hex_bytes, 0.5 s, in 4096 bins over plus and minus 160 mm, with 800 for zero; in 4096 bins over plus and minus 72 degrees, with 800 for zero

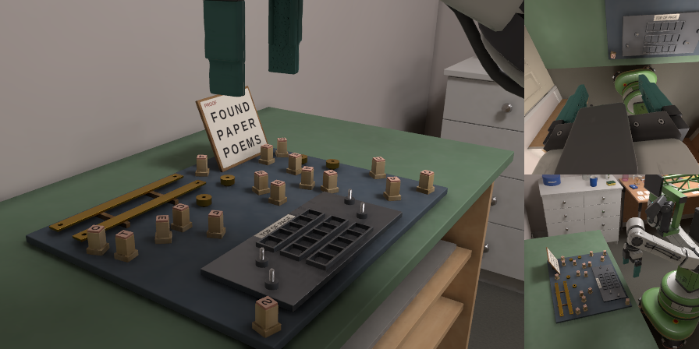R -3 97 505, 0 100 0, 46 0 89, 94. Base. Camera 385, 0 36 93, 100 0 0

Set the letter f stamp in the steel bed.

800800800800800800000A50550801
